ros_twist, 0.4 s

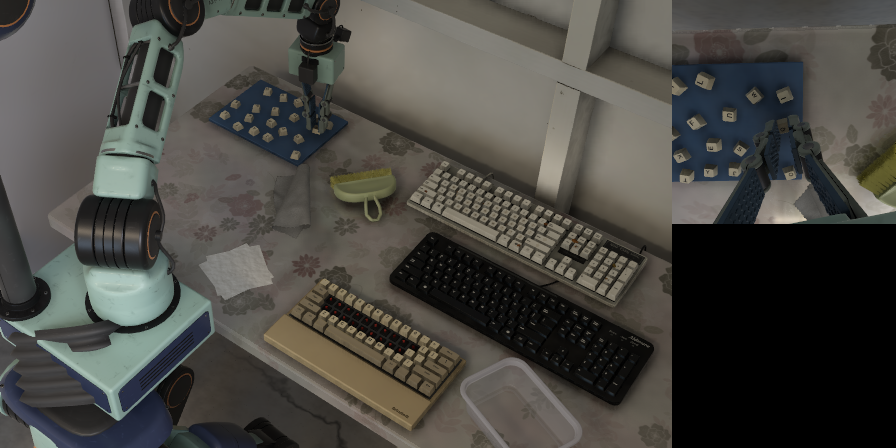R 633 100 46, 0 0 -100, 24 -97 0, 13. Base. Camera -599 -873 1332, 56 42 -71, 60 -80 0

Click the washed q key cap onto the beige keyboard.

twist: {linear: {x: -0.113, y: -0.098, z: 0.061}, angular: {x: 0.00, y: 0.01, z: -0.64}}
gripper: {position: 0.000}
cmd_vel: {linear: {x: 0.000, y: 0.000}, angular: {z: 0.000}}
